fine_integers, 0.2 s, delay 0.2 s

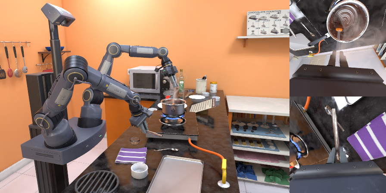R 477 34 974, 16 39 -91, -35 -84 -42, 12. L 590 333 1174, 42 -17 -89, 37 93 0, 11. Base. Camera 814 -1003 1430, -30 92 -24, 95 30 -1
47698,3376,97399,-26594,5357,-1205,1205,58967,33322,117444,4973,26280,-1204,1139,0,0,0

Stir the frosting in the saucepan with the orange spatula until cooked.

47711,3366,97411,-26590,5352,-1206,0,62545,37724,117499,4957,26206,-1181,19,-18,7,-2
